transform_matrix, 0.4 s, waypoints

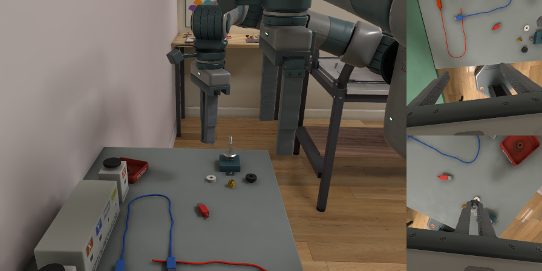R 592 -24 132, 1 0 -100, 31 -95 0, 16. L 495 224 253, 0 0 -100, 0 -100 0, 128. Camera 631 774 483, -3 -91 -40, -100 3 1
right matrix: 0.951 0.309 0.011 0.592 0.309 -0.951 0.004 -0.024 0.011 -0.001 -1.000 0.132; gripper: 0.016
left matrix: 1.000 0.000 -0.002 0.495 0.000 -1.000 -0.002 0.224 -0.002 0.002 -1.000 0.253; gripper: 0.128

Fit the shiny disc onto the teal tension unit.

right matrix: 0.951 0.309 0.000 0.529 0.309 -0.951 0.000 -0.110 0.000 0.000 -1.000 0.123; gripper: 0.010
left matrix: 1.000 0.000 -0.001 0.495 0.000 -1.000 0.000 0.223 -0.001 0.000 -1.000 0.253
